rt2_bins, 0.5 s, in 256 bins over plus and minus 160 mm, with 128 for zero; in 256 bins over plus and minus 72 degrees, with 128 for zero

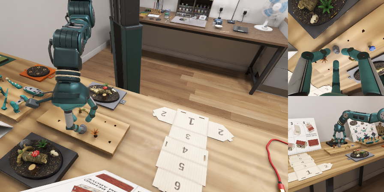R 300 512 72, 2 0 -100, -50 -87 -1, 36, tips 0 -26 153, 22 13 153, -22 13 153. Base. Camera 306 887 477, -42 -62 -66, -85 52 5

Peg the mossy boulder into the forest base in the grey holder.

0 128 128 103 128 130 129 193 128 128 128 128 128 128 128 128 128 128 128 128
